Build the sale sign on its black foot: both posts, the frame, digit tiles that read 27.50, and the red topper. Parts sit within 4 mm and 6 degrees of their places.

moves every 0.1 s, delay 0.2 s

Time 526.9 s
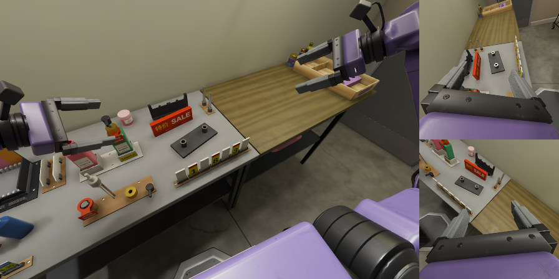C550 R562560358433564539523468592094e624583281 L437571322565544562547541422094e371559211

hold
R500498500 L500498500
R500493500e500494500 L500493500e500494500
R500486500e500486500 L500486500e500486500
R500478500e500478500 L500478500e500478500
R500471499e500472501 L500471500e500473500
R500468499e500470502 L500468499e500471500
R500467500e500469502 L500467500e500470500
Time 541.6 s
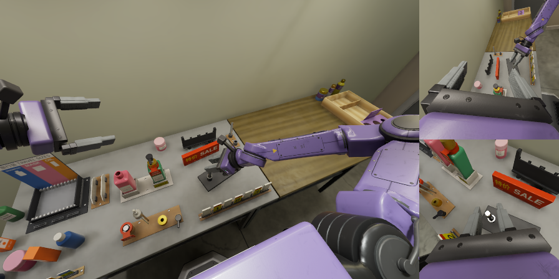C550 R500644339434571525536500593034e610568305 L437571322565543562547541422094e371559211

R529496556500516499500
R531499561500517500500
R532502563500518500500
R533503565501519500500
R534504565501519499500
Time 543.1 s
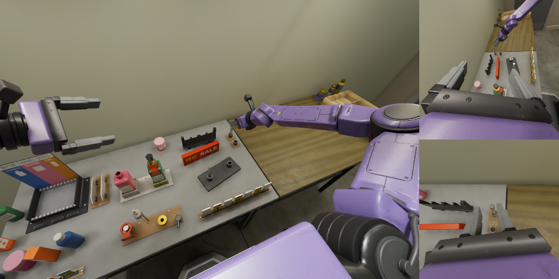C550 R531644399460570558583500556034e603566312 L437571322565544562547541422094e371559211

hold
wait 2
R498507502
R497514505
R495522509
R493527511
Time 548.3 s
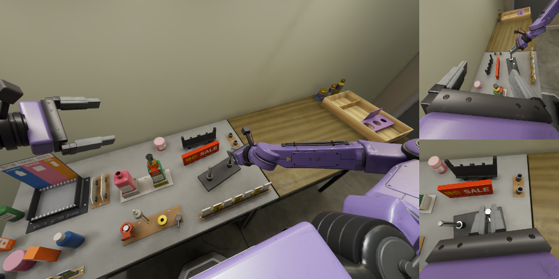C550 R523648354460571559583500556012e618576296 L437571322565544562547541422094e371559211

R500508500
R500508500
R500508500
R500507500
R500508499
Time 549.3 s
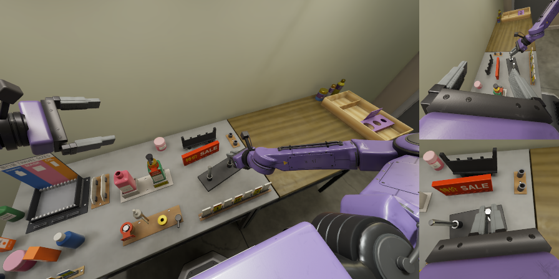C550 R523653355460570559583500556012e616575299 L437571322565543562547541422094e371559211

hold
hold
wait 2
R500500500500500500520
hold
hold
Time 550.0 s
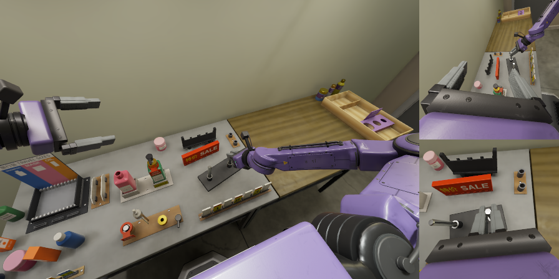C550 R523653354460571559583500556012e616575299 L437571322565544562547541422094e371559211

hold
hold
hold
hold
hold
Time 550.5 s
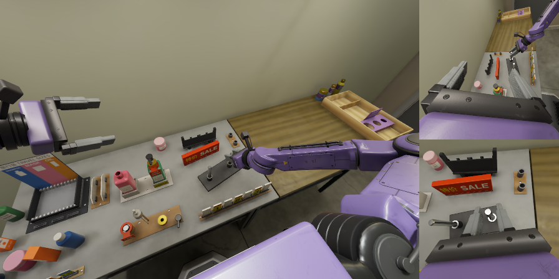C550 R523653354460571559583500556032e616575299 L437571322565544562547541422094e371559211

hold
R500490500
R499479501500499500500
R497470504500496499500
R493468507499492499500
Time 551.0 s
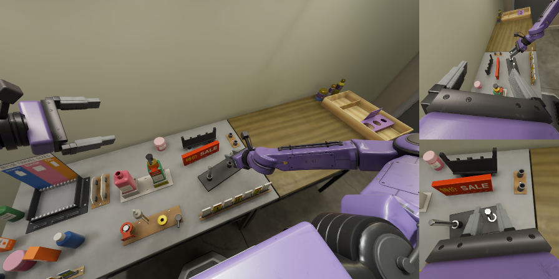C550 R523651354460570559583500556032e617575297 L437571322565544562547541422094e371559211

R487475513499486499500
R481485518498480499500
R477494522498476499500
R476499523498475499500
R476501523499474499500
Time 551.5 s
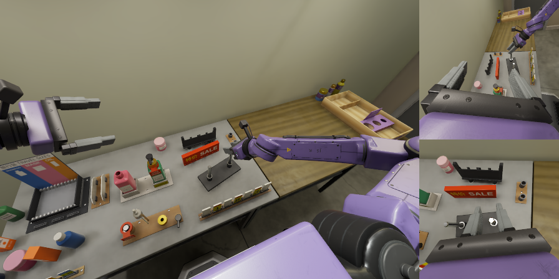C550 R518642359451572549571500571032e616572299 L437571322565544562547541422094e371559211

R477502523499475499500
R478503525500475498500
R478503525500475498500
R477504525500474498500
R476505523499473499500
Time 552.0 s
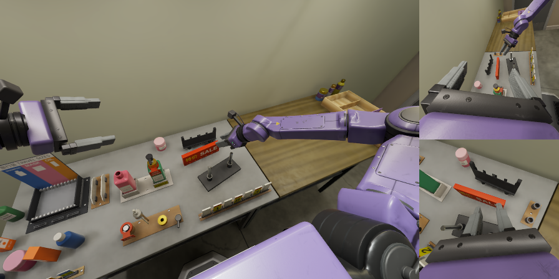C550 R510643368441575531546500589032e604563311 L437571322565544562547541422094e371559211

R477506522499473499500
R477506521499473499500
R477507521500473499500
R477507522500473499500
R478507522500474499500
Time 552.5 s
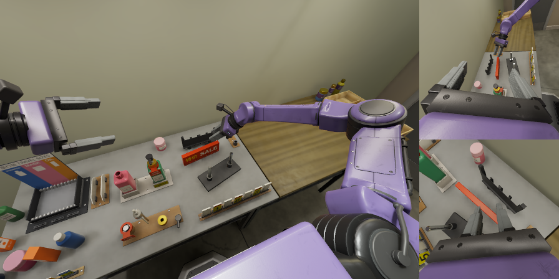C550 R501646378436577505508500600032e591570321 L437571322565544562547541422094e371559211

R479507523501474498500
R481507522501475498500
R482507521501477499500
R486505516501482499500
R489503512501487500500
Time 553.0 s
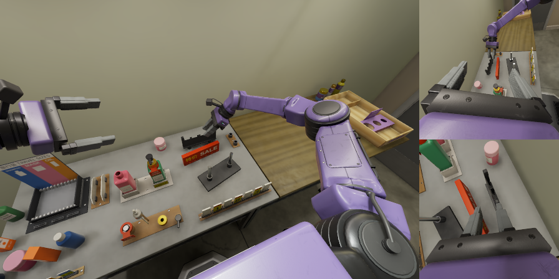C550 R493649386440578485477501597032e568578329 L437571322565544562547541422094e371559211

hold
R498500503501496500500
hold
R501500501
hold
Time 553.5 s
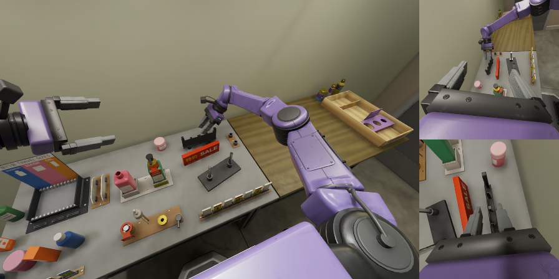C550 R490650389443579477462500593032e556582330 L438571322565544562547541422094e371559211

hold
hold
hold
R497506498
R494514497
R490522496
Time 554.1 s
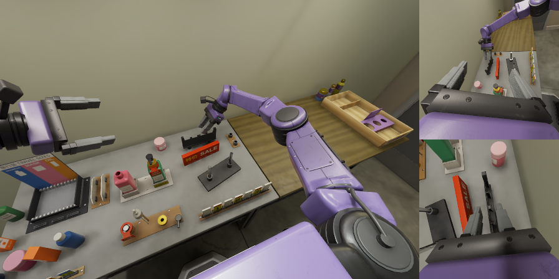C550 R490650390443579477462500593032e556582330 L437571322565544562547541422094e371559211

R488527495
R489525496
R491521496
R495513498
R497506499
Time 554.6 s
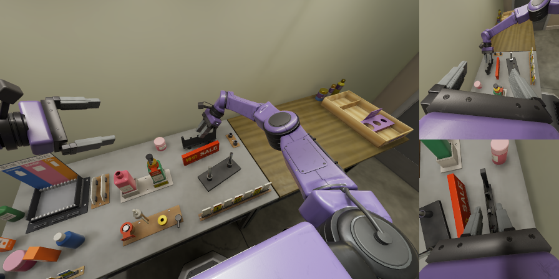C550 R486658388443579477462500593032e551588328 L437571322565544562547541422094e371559211

hold
hold
hold
R500500500500500500468
hold
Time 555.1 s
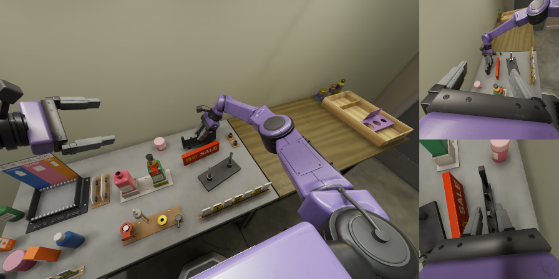C550 R485661388443579477462500593032e550589328 L437571322565544562547541422094e371559211

hold
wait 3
R500489499
R500477499500502500500
R501462498500506500500
R503453496500512500500
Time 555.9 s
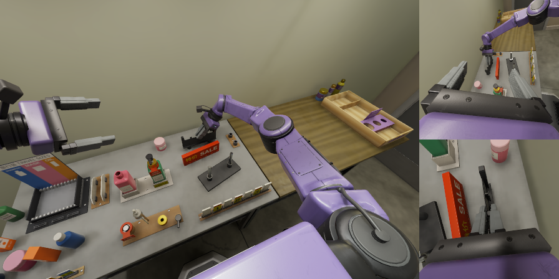C550 R485660387443579477462500593011e551587329 L437571322565544562547541422094e371559211

R505453492500518500500
R506458490500522500500
R506466488499525501500
R505472487499526501500e542469489
R505478487499527501500
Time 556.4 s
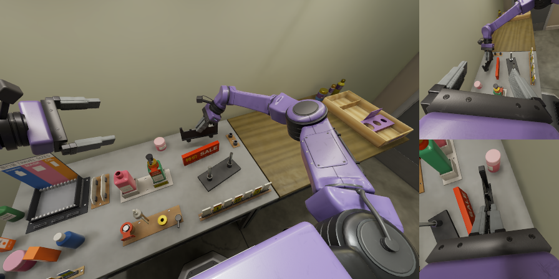C550 R487644386440579489481499598011e571573328 L437571322566543562547541422094e371559211

R506481488499527501500
R507484488499526500500
R507485488499526500500
R507486488499526500500
R507488488500527500500
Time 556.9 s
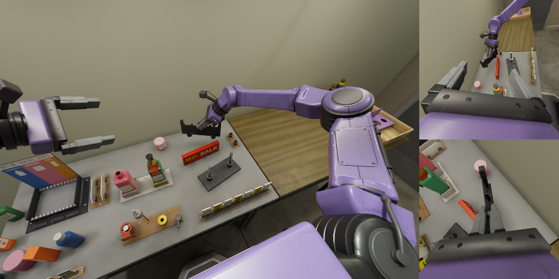C550 R489635381440579511517500599011e583562323 L437570322566543562547541422094e371558211

R507489488500527500500
R508490488500527500500e482444485
R509491488499527500500e469438482
R510491488499528500500e463440480
R511492488499528500500e468453481
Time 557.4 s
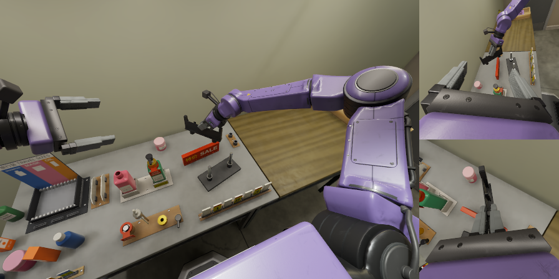C550 R492631377447579532550499586011e580544318 L437571322565544562547541422094e371558211

R511493487499528500500
R511494488500528500500
R511494488500528501500
R510494489501528501500
R510494488500527501500
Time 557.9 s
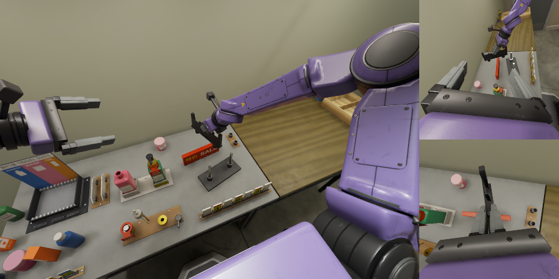C550 R496628372463579548578499562011e573531313 L438571322566543562547541422094e371559211

R510495487500527500500
R510495486500527500500
R510496486500527499500
R510497486500527499500
R511497485500527499500
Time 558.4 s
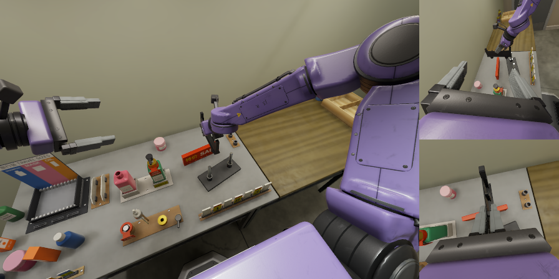C550 R500626367482579559595500530011e569528311 L437571322565544562547541422094e371559211

R511498485500527500500
R511498485500527500500e477492496
R511498485500527500500
R511498484500527500500
R511499484500527500500
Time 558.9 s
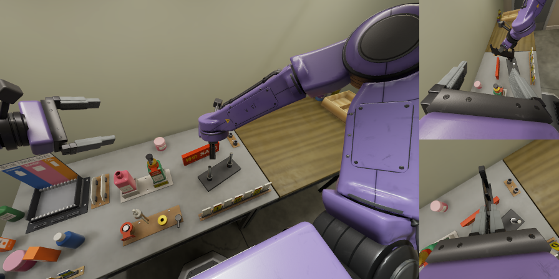C550 R504625362504579561600500494011e561525310 L437571322565544562547541422094e371558211

R511500483500527499500
R510500483500527499500
R510500483500527499500
R510500482500527500500
R510501482500527500500
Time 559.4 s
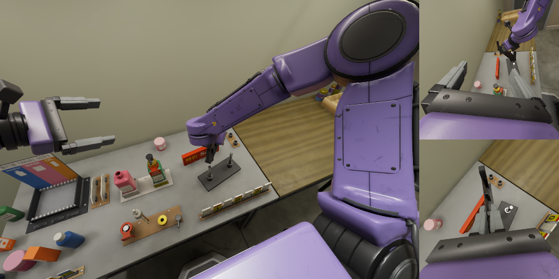C550 R508625355526579556591499458011e553525310 L437571322565544562547541422094e371559211

R510502482500526500500
R510503483500525500500
R509505484499523500500
R507507487499519500500
R505509490500514500500
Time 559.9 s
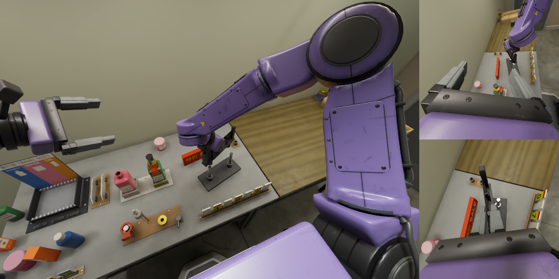C550 R513626348545579542568499427011e549526311 L437571322565544562547541422094e371559211

R503507495500508500500
hold
hold
R500500499
hold
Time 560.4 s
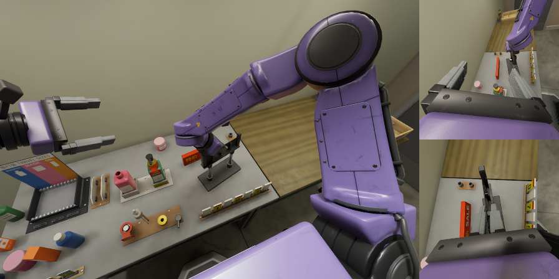C550 R514628346550579535559499419011e547528312 L437571322565544562547541422094e371559211

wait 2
R500500500
R501502500
R501505501
R501507501
R501508501
R500507500
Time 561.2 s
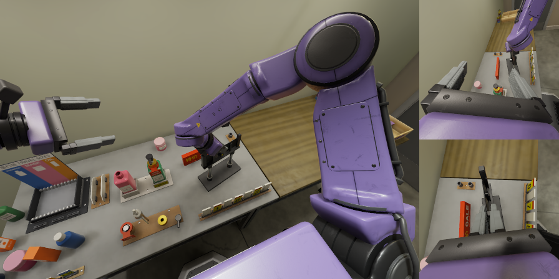C550 R514630346550579535559499419011e547529313 L437571322565544562547541422094e371559211

R500507500
R500507499e494502501
R500508500
R500508499
R500509500
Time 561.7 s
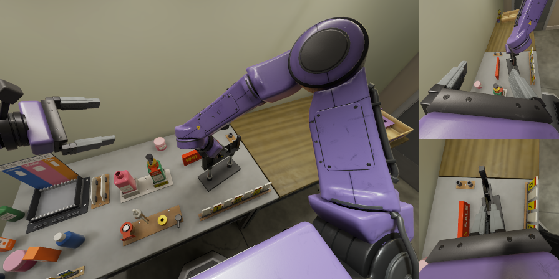C550 R514632346550579536559499419011e545530314 L437571322565544562547541422094e371559211

R501509500
R500499501500500500500
hold
hold
hold
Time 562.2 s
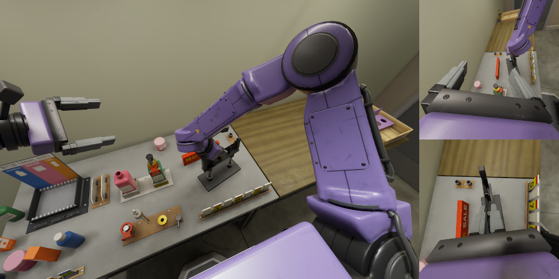C550 R514634346550579536559499419011e544531314 L437571322565544562547541422094e371559211

hold
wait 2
R501501500500500501500
R501503500
R501505500
R500507500
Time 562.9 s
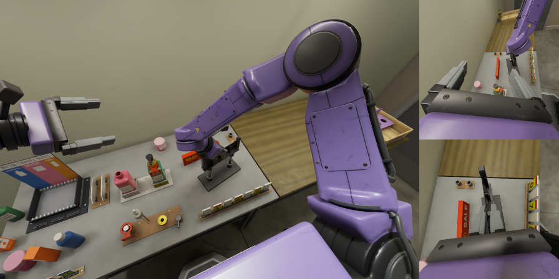C550 R514634346550579536559499419011e545531314 L437571322565544562547541422094e371559211

R500507501
R500508501
R500509501
R500510501
hold
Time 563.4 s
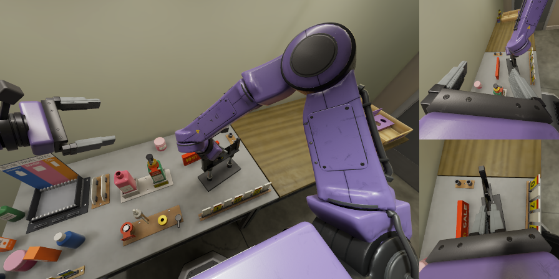C550 R514636346550578536559500419011e544532315 L438571322565543562547541422094e371559211

R500500501500500500500
R501500501499500500500
hold
hold
hold
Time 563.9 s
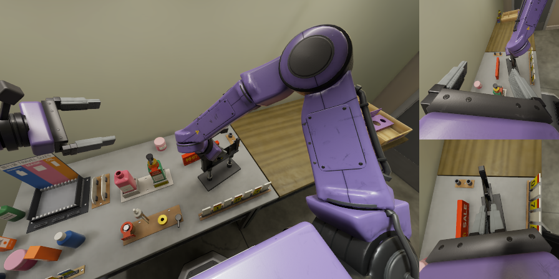C550 R514636346550578536559500419011e543532315 L437571322565544562547541422094e371559211

hold
R501501499500500500521
R501501500499500500500
hold
hold
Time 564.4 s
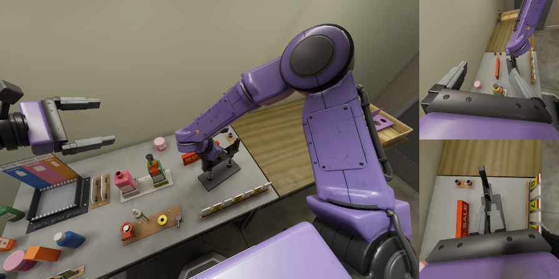C550 R514636346550579536559499419032e544532315 L437571322565544562547541422094e371559211

hold
hold
R500491500
R500482498
R503473490500501500500
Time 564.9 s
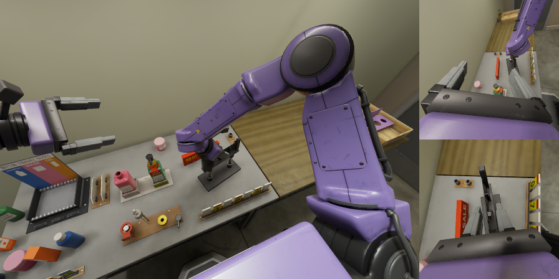C550 R514636346550579535559499419032e544532315 L437571322565544562547541422094e371559211

R506473479501502500500
R509486462501504500500
R508503449501506499500
R501518441501507499500
R491526440501508498500
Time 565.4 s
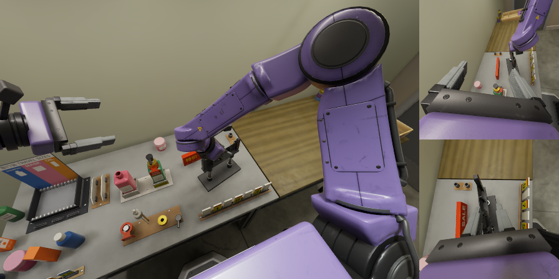C550 R516629335552579534555500417032e547527311 L437571322565544562547541422094e371559211

R481529441501508498500
R473530442500509498500e450526504
R467530444500509499500
R463530447500508499500
R462528451500507499500
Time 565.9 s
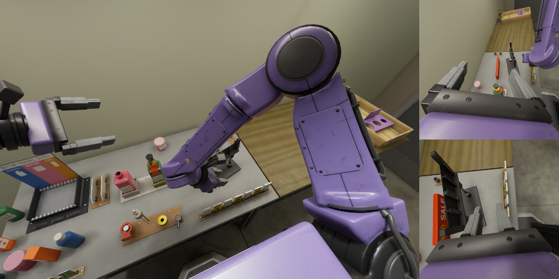C550 R510639314557577530547500412032e532534312 L437571322565544562547541422094e371559211

R463526456500507499500
R470520466500506500500
R477515475
R487509486
hold
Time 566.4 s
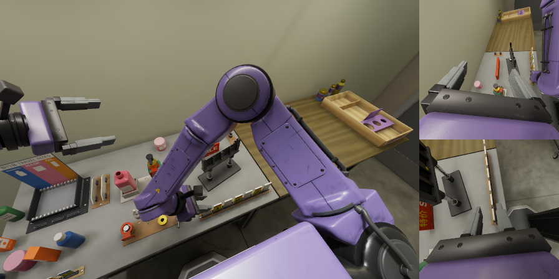C550 R496649297560576525538500408032e516546310 L438571322565544562547541422094e371559211

hold
hold
hold
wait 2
R503506502
R505513503500501500500
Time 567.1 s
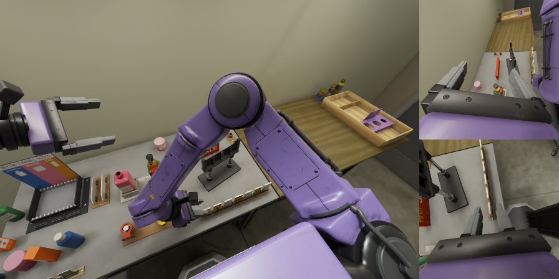C550 R495650296560576525538500408032e514548310 L437571322565544562547541422094e371559211

R509521505500501499500
R510526506
R510525505501501499500
R508520504
R506512502
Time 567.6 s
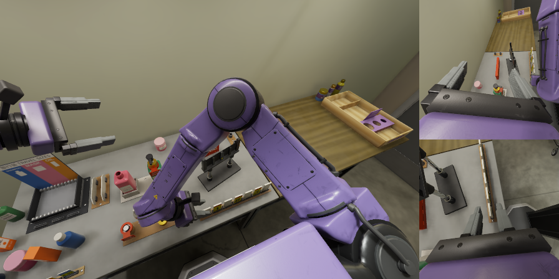C550 R498657298561575524537500407032e513553311 L437571322565544562547541422094e371559211

hold
hold
hold
R500500500
hold
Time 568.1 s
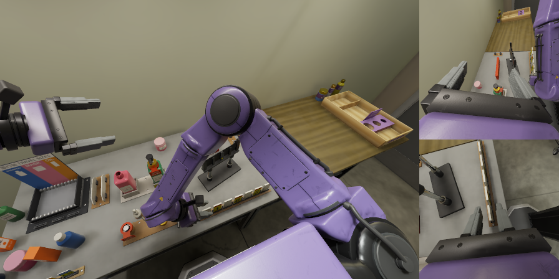C550 R499660298561575524537500407032e513555312 L437571322565544562547541422094e371559211

R500500500500500500468
hold
hold
hold
hold
hold
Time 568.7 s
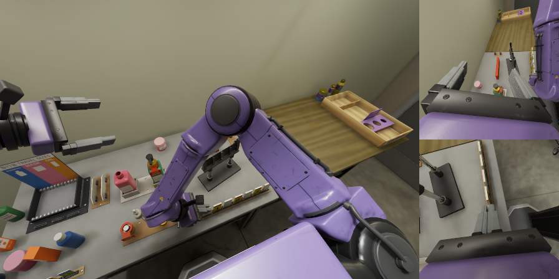C550 R499660298561575524537500407004e513555312 L437571322565544562547541422094e371559211

R500490500
R499479501500499500500
R497468504500494500500
R495464508500489500500e507468490
R491466512500482500500
R489470515500478500500
R487474516500475499500
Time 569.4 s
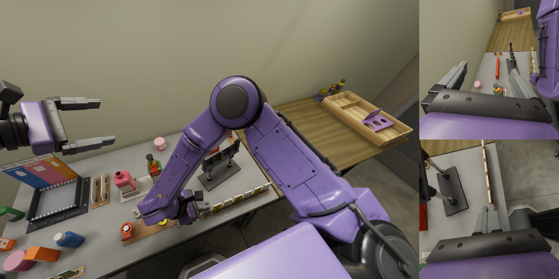C550 R498651300559576528543500410004e515546310 L437571322565544562547541422094e371559211

R487477517500474499500
R486479517500474500500
R486480517500474500500
R486481517500474500500
R486482516501474500500
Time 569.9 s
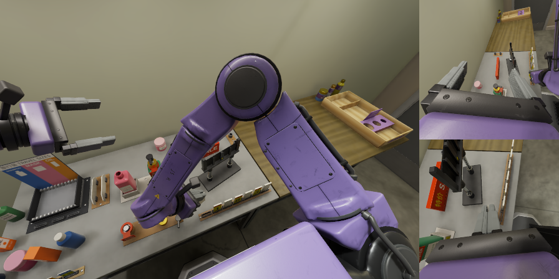C550 R493641306547575546570500429004e518536305 L437571322565543562547541422094e371559211

R486483516500474500500
R485484515500474500500
R485483516500474500500e516481492
R486484515501474500500
R486484515501474500500
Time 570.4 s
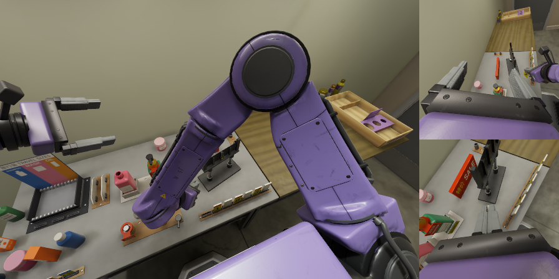C550 R487634313526576560592500461004e523529302 L437571322565543562547541422094e371559211

R487484514500474500500
R487484514500473500500
R488484513500473500500
R488485513500474501500
R489485512500474501500
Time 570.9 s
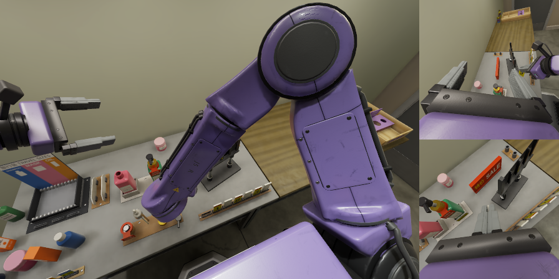C550 R481627319503575566600500496004e531522301 L437571322565543562547541422094e371559211

R489486512500474500500e531490501
R490486512501474500500
R491486511501474500500
R492486510500474500500
R493487509500474500500
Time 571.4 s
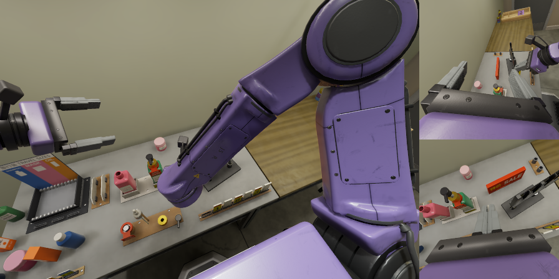C550 R477622324480575563595500530004e544519302 L437571322565543562547541422094e371559211

R494487510500474501500
R495487509500474501500
R496487509500474501500
R498488508500474500500
R499488508500474500500e534502497
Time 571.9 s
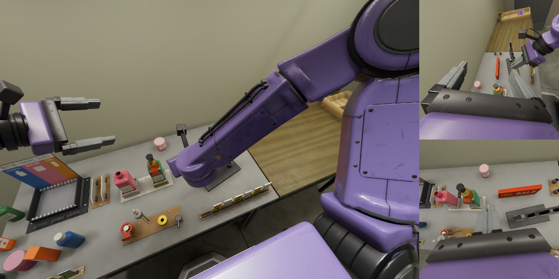C550 R475617327461575553581500559004e559519304 L437571322565543562547541422094e371559211

R500489507500474500500e530500494
R501489507500474500500e523496489
R502490506500474500500e517493486
R503490506500475500500e513493487
R504490506500476501500e521505498
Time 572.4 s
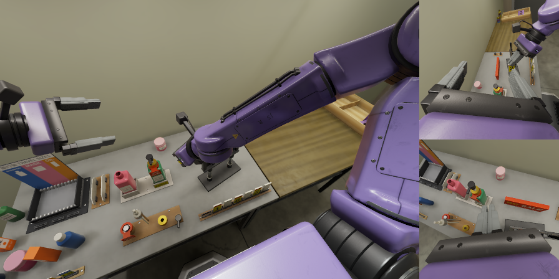C550 R475613330446575537555500583004e570519301 L437571322565543562547541422094e371559211

R504491506501478501500e536525514
R506493505500479501500e548544526
R509494505500478501500
R513494504500475501500
R515494504500474501500
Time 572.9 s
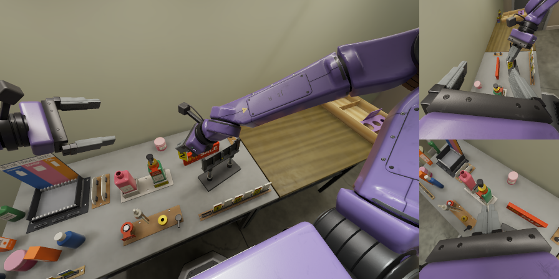C550 R476610332437575519528500596004e584528306 L437571322565543562547541422094e371559211

R517494503500473500500
R518495502500473500500
R520496502500473500500
R523497502501473501500
R526498502501473501500
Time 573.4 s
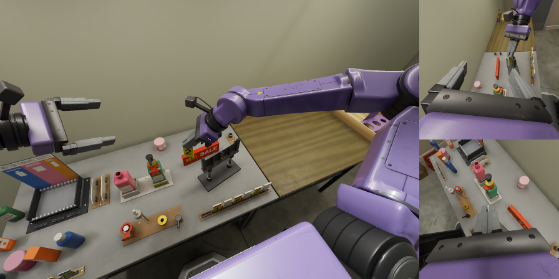C550 R482608333434575496494500600004e597548311 L437571322565544562547541422094e371559211

R527499501501473500500
R527500501500473500500
R526502501500474500500
R524505502500477500500
R519508501500482500500
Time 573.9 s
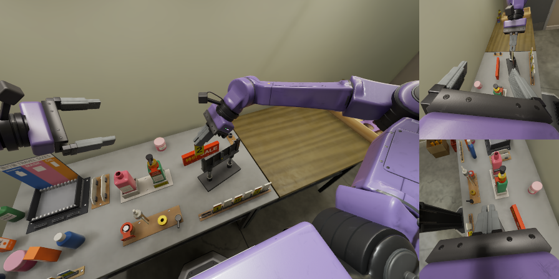C550 R493608334440575471456500590004e599554312 L437571322565544562547541422094e371559211

R513509501500488500500
R507507500
hold
hold
R500501500
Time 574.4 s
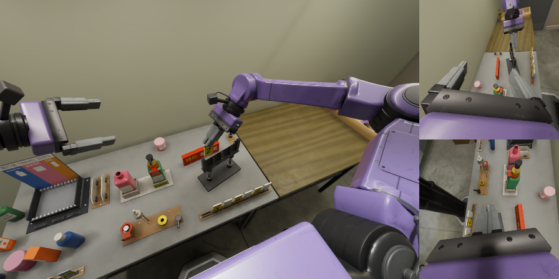C550 R498610335446575462442500582004e599555312 L437571322565544562547541422094e371559211

hold
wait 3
R500501500
R500504500
R500506500
R500508500
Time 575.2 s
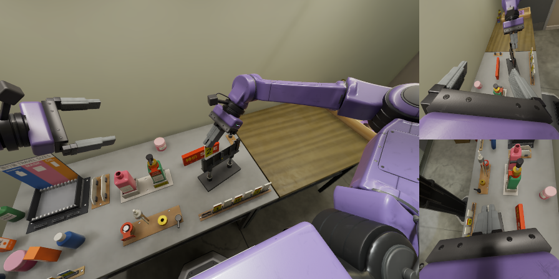C550 R499611335446575462442500581004e599555313 L437571322565544562547541422094e371559211

R500508500
R500508499
R501508499
R501508499
R501508500
